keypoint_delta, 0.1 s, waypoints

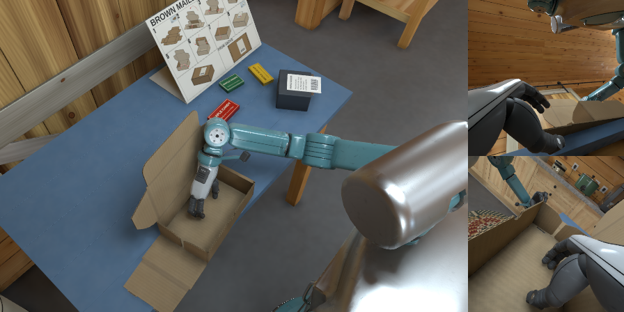R -44 985 514, 10 99 -8, -53 -2 -85, 55, tips 16 11 125, 21 82 125, 4 81 125. L -87 1012 193, -3 -1 100, -1 100 1, 55, tips 15 -11 124, 21 -81 125, 4 -81 125. Base. Camera 1823, 3 82 57, 100 -3 0

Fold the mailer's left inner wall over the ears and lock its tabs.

R501511500506499507501502499t497500500i500500500m500502502 L500528505498493503496484496t500500500i499500500m500499500 B500500500
